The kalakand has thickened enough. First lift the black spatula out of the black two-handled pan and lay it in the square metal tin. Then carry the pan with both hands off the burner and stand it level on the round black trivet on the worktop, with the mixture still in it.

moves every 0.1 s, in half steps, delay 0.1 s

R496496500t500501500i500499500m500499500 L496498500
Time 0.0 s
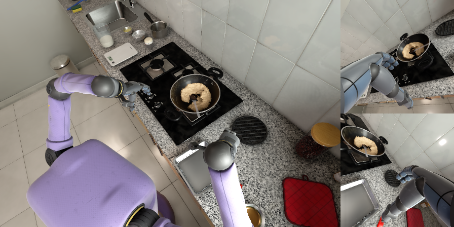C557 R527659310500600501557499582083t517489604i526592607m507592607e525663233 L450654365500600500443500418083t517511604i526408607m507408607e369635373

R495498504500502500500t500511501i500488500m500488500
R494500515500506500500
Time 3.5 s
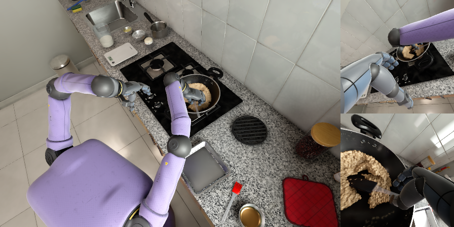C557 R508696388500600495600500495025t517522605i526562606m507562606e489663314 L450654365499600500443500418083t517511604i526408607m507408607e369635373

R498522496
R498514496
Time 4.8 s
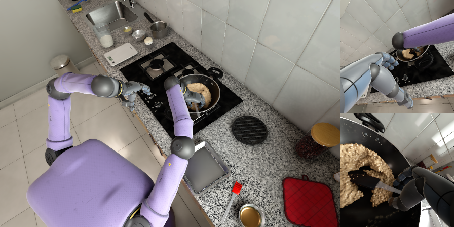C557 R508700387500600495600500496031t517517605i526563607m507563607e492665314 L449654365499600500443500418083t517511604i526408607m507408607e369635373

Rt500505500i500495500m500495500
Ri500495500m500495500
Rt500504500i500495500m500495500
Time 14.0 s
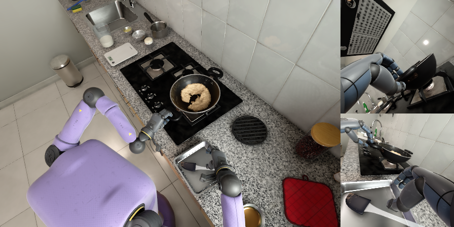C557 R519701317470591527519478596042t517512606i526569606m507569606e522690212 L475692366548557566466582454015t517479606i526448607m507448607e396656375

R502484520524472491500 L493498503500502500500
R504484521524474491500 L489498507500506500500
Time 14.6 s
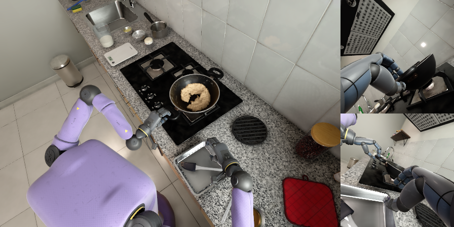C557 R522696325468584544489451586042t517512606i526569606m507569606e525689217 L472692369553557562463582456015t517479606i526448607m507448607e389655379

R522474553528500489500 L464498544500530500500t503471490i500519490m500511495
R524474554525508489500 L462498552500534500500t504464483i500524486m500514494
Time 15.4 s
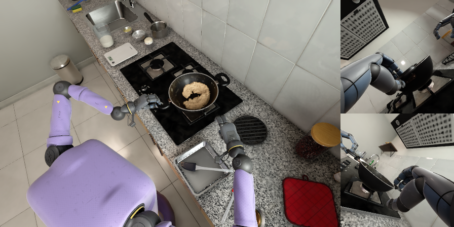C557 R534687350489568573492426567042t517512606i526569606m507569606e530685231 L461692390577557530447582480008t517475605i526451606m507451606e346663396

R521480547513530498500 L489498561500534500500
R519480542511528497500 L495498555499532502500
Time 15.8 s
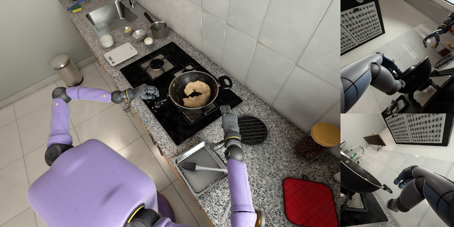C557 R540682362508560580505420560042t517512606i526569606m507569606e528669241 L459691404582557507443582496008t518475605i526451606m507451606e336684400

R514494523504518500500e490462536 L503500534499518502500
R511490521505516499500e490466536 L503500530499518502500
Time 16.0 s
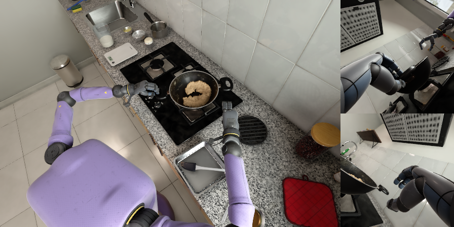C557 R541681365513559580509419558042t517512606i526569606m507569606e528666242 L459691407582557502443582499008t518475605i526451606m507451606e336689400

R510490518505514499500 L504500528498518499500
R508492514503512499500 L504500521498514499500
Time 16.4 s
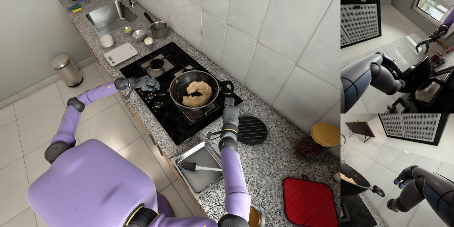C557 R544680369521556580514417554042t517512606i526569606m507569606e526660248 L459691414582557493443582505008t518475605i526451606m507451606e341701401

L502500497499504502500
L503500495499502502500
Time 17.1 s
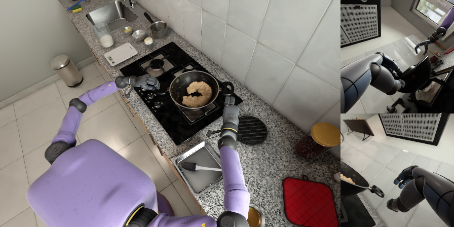C557 R544680370523556580515417554042t517512606i526569606m507569606e525659249 L459691415582557491444582507008t518475605i526451606m507451606e343703401

R504520533516498496500t500504500i500496500m500496500
R506528545523496493500t500511499i500492499m500496500e525574552
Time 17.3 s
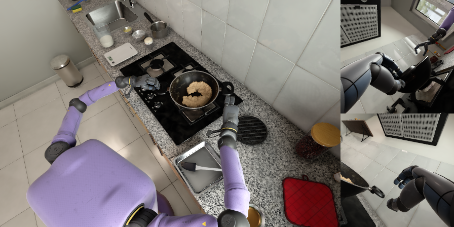C557 R545681372523553582515415551038t517514606i526568606m507568606e526662251 L459691415582557491444582507008t517475605i526451606m507451606e343703401

R508536553526498492500t500499500i500499500m500500501e519584562
R509536555527498493500t500497500m500501500e509572571
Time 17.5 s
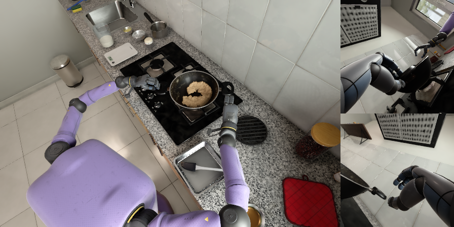C557 R546684377523546586512411544031t517518605i526564606m507564606e529669256 L459691415582557491444582507008t517475605i526451606m507451606e343703401

R507530555525496494500e498554573
R506522552520496493500e491544574
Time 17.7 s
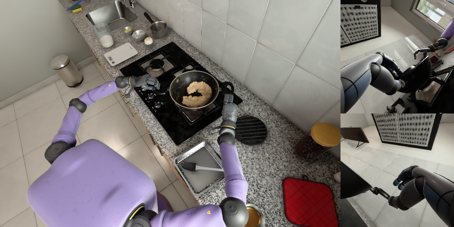C557 R547688383524536590509407535031t517518605i526564606m507564606e530677263 L459692415582557491444582507008t517474605i526451606m507451606e343703401

R506512545514498497500e486526566
R507506539e485516556
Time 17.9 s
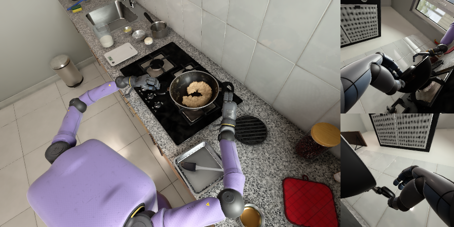C557 R548691389523529593507404528034t517516605i526565606m507565606e529681270 L459691415582557491444582507008t517474605i526451606m507451606e343703401

R506498529503500499500
R504496521 Li500524484
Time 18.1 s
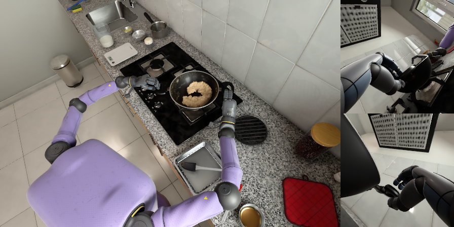C557 R549692394523526594506404526034t517516605i526565606m507565606e528683276 L459691415582557491444582507008t517474605i526451606m507451606e343703401

R501496510
hold
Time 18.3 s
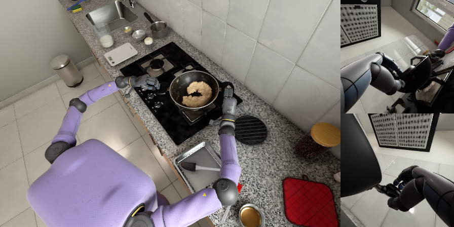C557 R550692396523526594506403525034t517516605i526565606m507565606e527684279 L459691415582557491444582507008t517474605i526451606m507451606e343703401

hold
hold
hold
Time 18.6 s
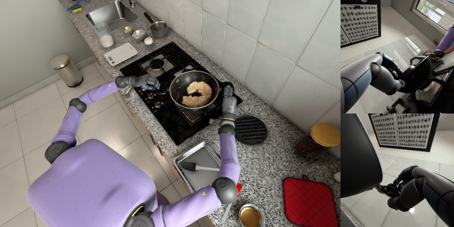C557 R550692397523526594506403525034t517516605i526565606m507565606e527684279 L459691415582557491444582507008t517474605i526451606m507451606e343703401

hold
R500498496
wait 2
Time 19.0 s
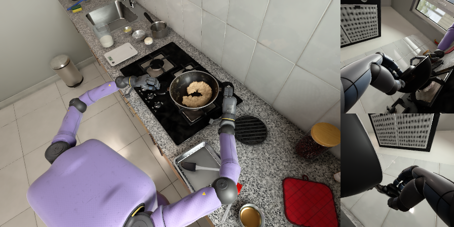C557 R550692397523526594506403525034t517516605i526565606m507565606e527684279 L459691415582557491444582507008t517474605i526451606m507451606e343703401

hold
Rt500505500i500495500m500495500
hold
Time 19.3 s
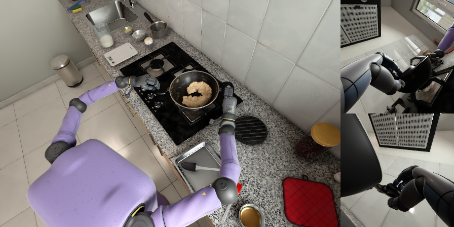C557 R550692397523526594506403525034t517516605i526565606m507565606e527684279 L459691415582557491444582507008t517474605i526451606m507451606e343703401

hold
Rt500503500i500496500m500496500
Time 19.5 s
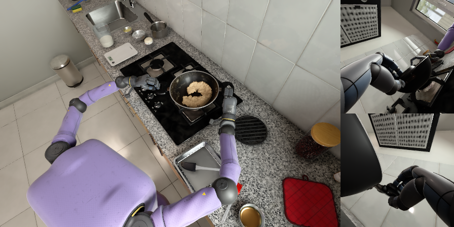C557 R550692397523526594506403525026t517519605i526561606m507561606e527684279 L459691415582557491444582507008t517474605i526451606m507451606e343703401

Rt500503500i500496500m500496500
Rt500503500i500496500m500496500
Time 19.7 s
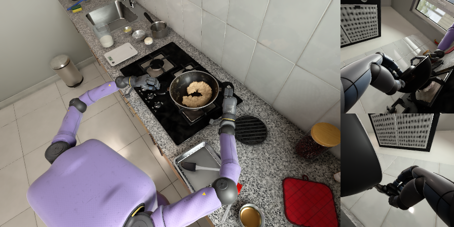C557 R550692397523526594506403525023t517521605i526559606m507559606e527684279 L459691415582557491444582507008t517474605i526451606m507451606e343703401

Rt500503500i500496500m500496500
Rt500503500i500496500m500496500
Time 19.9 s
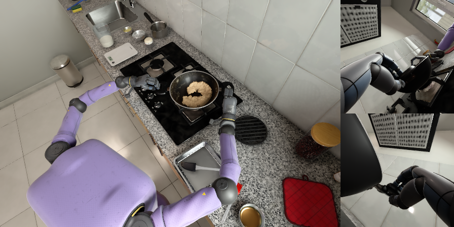C557 R550692397523526594506403525019t517522605i526556606m507556606e527684279 L459691415582557491444582507008t517474605i526451606m507451606e343703401

Rt500503500i500496500m500496500
Rt500504500i500501500m500495500
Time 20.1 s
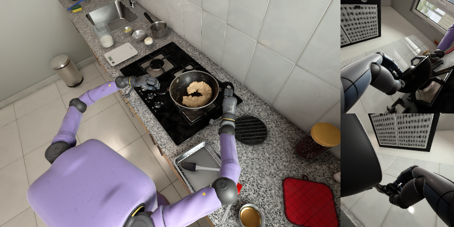C557 R550692396523526594506403525015t517524605i526554606m507554606e527684279 L459691415582557491444582507008t517474605i526451606m507451606e343703401

Rt499504500m500495500
Rt499504500m500499500
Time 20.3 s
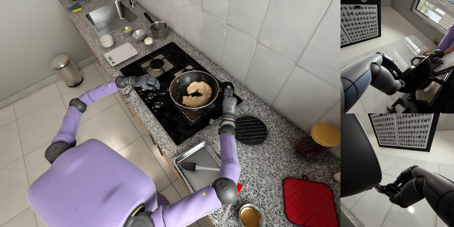C557 R550691396523526594506403525012t517526605i526554607m507554607e527684279 L459691415582557491444582507008t517474605i526451606m507451606e343703401

Rt500505499i500496499m500497499
Rt502518493i500486494m500492497
Rt504529485i500477488m500487494
Rt505532483i500476486m500486494
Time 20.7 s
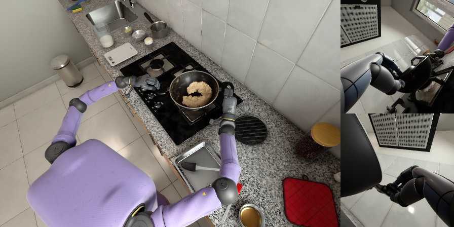C557 R550692397523526594506403525008t517529605i526553606m507553606e527684279 L459691415582557491444582507008t517474605i526451606m507451606e343703401

R499496497t504532483i500476486m500486494 L501498494502500501500
R499492497501500498500 L499492495504500500500
R500484496t504532482 L500484493509500501500
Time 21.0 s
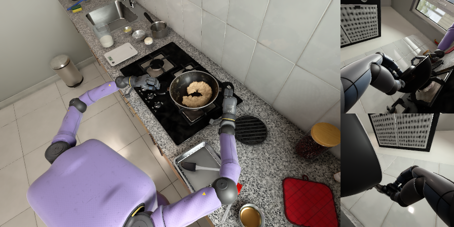C557 R550692397523526594506403525007t517529605i526552606m507552606e527684279 L459691415582557491444582507008t517474605i526451606m507451606e343703401

R501474494503502499500i500477487 L501474494514502499500
R500466493505502499500 L501466491517502499500t501469486i500523486m500510496
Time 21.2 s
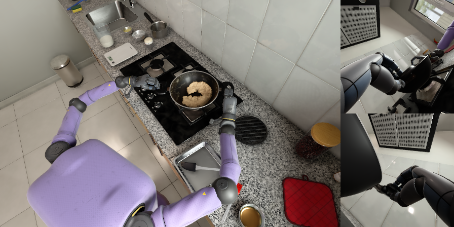C557 R550691397523525594506403525007t517529605i526551606m507551606e527684279 L460691415582557493444582509008t518475605i526451606m507451606e343702401

R500462493507500497500 L499464490518500497500t501466483i500524484m500511496
R500466493 L498468492517500499500t500466483
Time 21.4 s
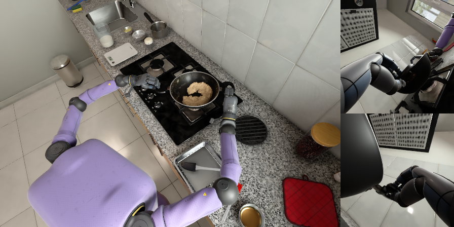C557 R551688396523523594506403522007t517529605i526551606m507551606e527683278 L460688414582557497444581516008t519475605i526451606m507451606e343699401

R500476496504500498500 L499476495513502498500
R500486496 L499484495
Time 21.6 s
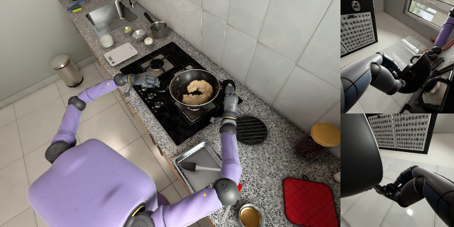C557 R551686396523522595505403522007t517529605i526551606m507551606e527682278 L460686414582557500445581519007t519474605i526451606m507451606e343698401

L498492496504500500500
R498494496500500500500
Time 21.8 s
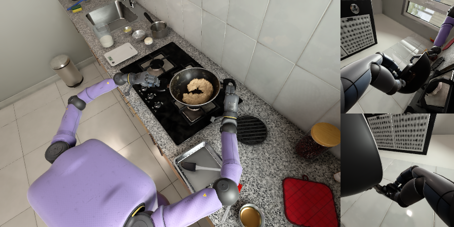C557 R551684396523521595505402520007t517529605i526551606m507551606e527682278 L460684414583556501445581521007t519474605i526451606m507451606e344698401

hold
hold
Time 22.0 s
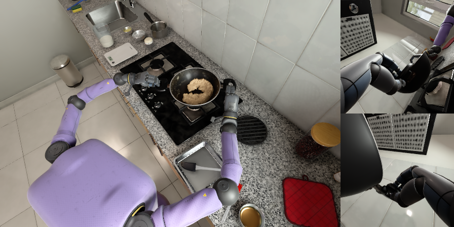C557 R551684396523521595505402520007t517529605i526551606m507551606e527682278 L461684414583556502445580522007t519474605i526451606m507451606e343697401

R501494494 L500494493
R507494488 L506494490500504500500
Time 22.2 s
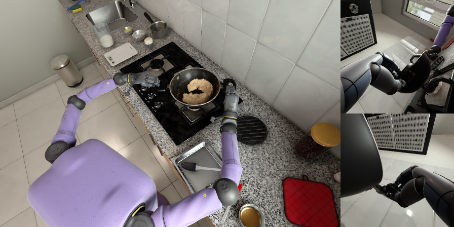C557 R551684396523521595505402520007t517529605i526551606m507551606e527682278 L461684414583556502445580521007t519474605i526451606m507451606e343697401

R516494477500502500500 L516492484
R523494469500504500500e504498489 L525492478503504499500t499467484i500525483m500511495
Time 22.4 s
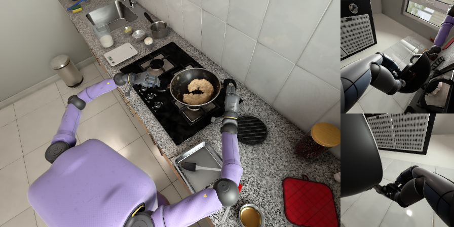C557 R552684395523521595505402520007t517529605i526551606m507551606e527682277 L461684413583556501445581521007t519474605i526451606m507451606e344697401

R534492459500504500500e505496480 L536492470503506499500e544508501
R541490450500504500500e507496472 L547494465502506501500
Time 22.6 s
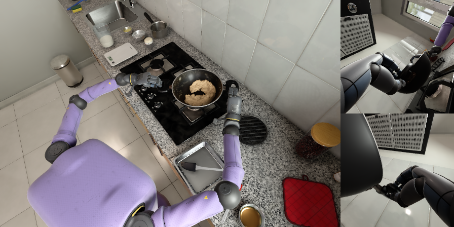C557 R555684392525521595505402520007t517529605i526551606m507551606e528682274 L464684411583556500445581522007t519474605i526451606m507451606e347696401

R552492440500506500500 L555494458502508501500
R558492434500506500500 L563490454501508498500
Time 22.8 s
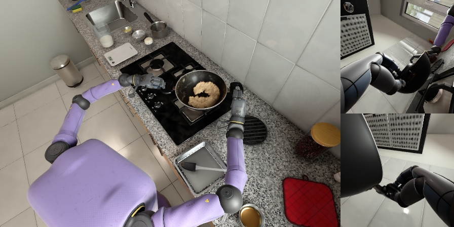C557 R560684387526521594506402520007t517529605i526551606m507551606e529681271 L470684408583556499445581523007t519474605i526451606m507451606e352697401

R560494431501506498500 L566494451501508498500
R560494431501508498500e506502466 L566494451502508501500t498467484
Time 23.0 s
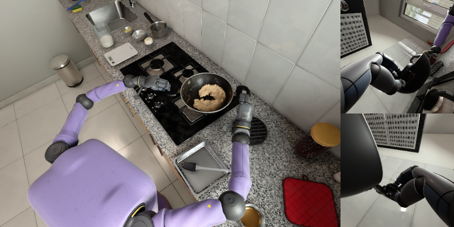C557 R566684380528521594507402520007t517529605i526551606m507551606e530682265 L477683403583556497446581524007t519474605i526451606m507451606e358696401

R560498431498508499500e504498470 L566496451502508501500
R560496431500506500500 L566498451503508499500
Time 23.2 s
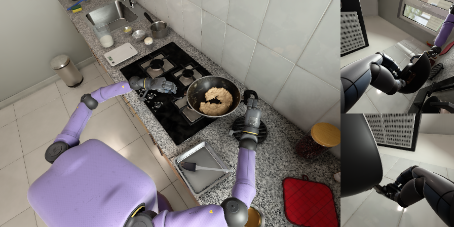C557 R573684373531521593507402519007t517529605i526551606m507551606e531682260 L485684398582556494447581526007t519474605i526451606m507451606e365695400

R559500433500506500500 L566502451503508499500
R559502433498508499500 L565504453501508498500
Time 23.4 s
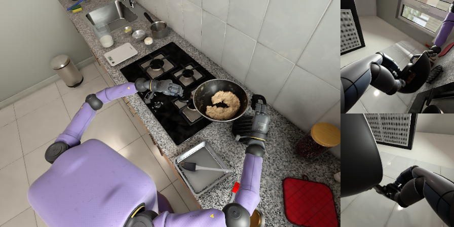C557 R580684365533521592507402519007t517529605i526551606m507551606e532682256 L492684393582556493447580527007t519474605i526451606m507451606e373694398

R557502432498508499500 L565502453501508498500
R557502432500506500500 L565502453500508500500
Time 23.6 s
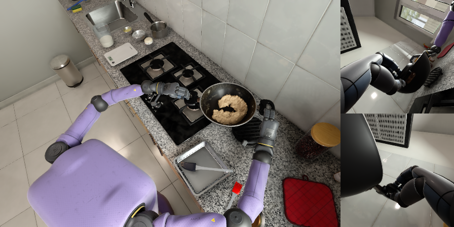C557 R588685358536521591508402520007t517529605i526551606m507551606e532683252 L500685388582556490448581529007t519474605i526451606m507451606e381695395

R555504435500506500500 L563504454500510500500
R553508438498506499500e500522496 L559508456500508500500
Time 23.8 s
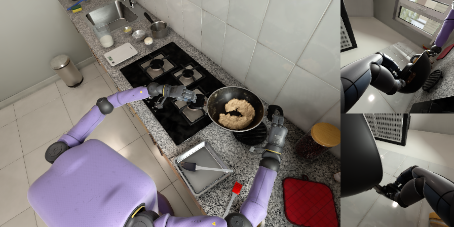C557 R594686350538521590509402519007t517529605i526551606m507551606e532684250 L508686383582556488449581530007t519474605i526451606m507451606e389696391

R542514448496506500500 L549518461498506499500t497467484m500510496
R532522458493506503500 L536524468496506500500e550510455
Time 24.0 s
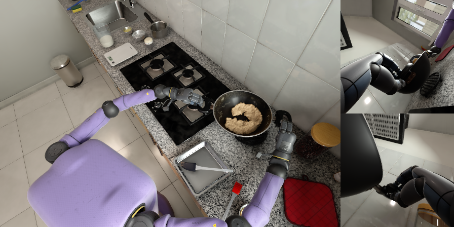C557 R601687344540521589509402520007t517529605i526551606m507551606e532686248 L515687379581556486450581531007t518474605i526452606m507452606e397697385

R518528474493504503500 L521530480495504501500e534508467
R509530485493502503500 L510528487496502500500e523510477
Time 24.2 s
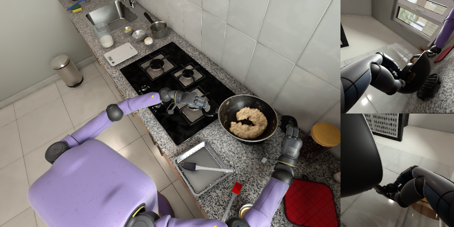C557 R605691339542524588511403522007t517529605i526551606m507551606e532688247 L520691375581556483450581530007t518474605i526452606m507452606e402698381

R502526492492500502500 L502530492496502500500e514514485
R499522495492500502500 L498524496497502501500e512512488
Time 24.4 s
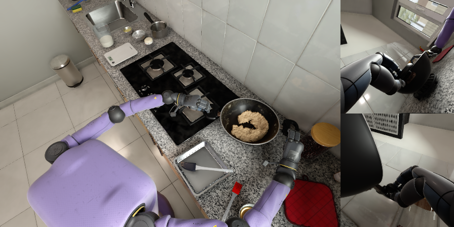C557 R607695337542527587512404524007t517529605i526551606m507551606e532689248 L522695374581556481450582528007t518474605i526452606m507452606e404699379

R498516496 L496518495e509508489
R497510498497500501500e502516513 L496510495500502500500e508504491
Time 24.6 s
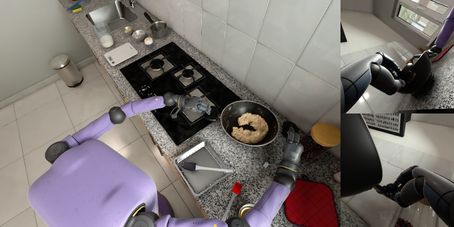C557 R607698337542530586513405527007t517528605i526551606m507551606e532690248 L523698374580556480449582527006t517474605i526452606m507452606e405701378

R497504498 L494504499e507502492
L494500499500502500500e506500494
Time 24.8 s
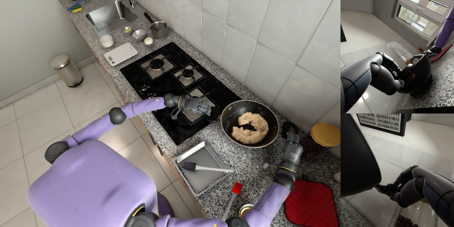C557 R608699337542529586513404526007t517528605i526551606m507551606e532690248 L523699373580556480450582527006t516473605i526452606m507452606e405701378

Lt500470485i500525482
hold
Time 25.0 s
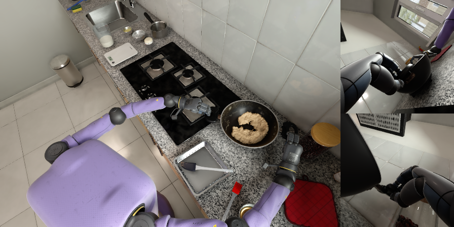C557 R607699337541529586513404526007t517528605i526551606m507551606e532691248 L523700373580556479450582526005t515472604i526452606m507452606e405701378

L493494503t501476488i500524482m500509496
Lt502476488i500525482m500510497
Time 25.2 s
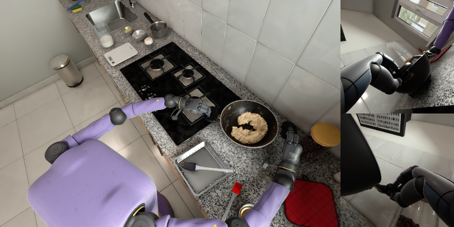C557 R607699337541529586513404526007t517528605i526551606m507551606e532691248 L523700373580556479450582526000t514467602i526454605m507454605e405701378

hold
hold
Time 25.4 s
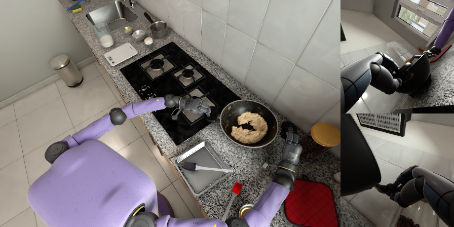C557 R607699337541529586513404526007t517528605i526551606m507551606e532691248 L523700373580556479450582526000t514467602i526455605m507455605e405701377

Rt504533483i500479488m500489495 Lt502476489i500523483m500508497
R500502496t502517494i500490495m500495498 L492496502500498500500t501488496i500512493m500503499
